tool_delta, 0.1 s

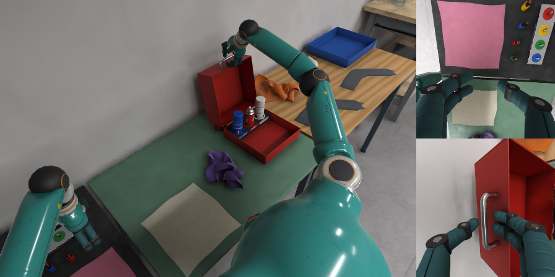R 71 626 1122, -27 78 57, 54 61 -58, 22, tips 0 -20 145, 12 21 146, -12 18 146. L -341 710 356, 1 100 0, -69 1 73, 39, tips 0 29 146, 12 -28 147, -12 -28 147. Base. Camera 948, -2 70 71, 100 2 0

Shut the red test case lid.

R500500501500500500492t500505500i500496500m500497500 L500500500500500500501t500500500i500500500m500500500 B500500500
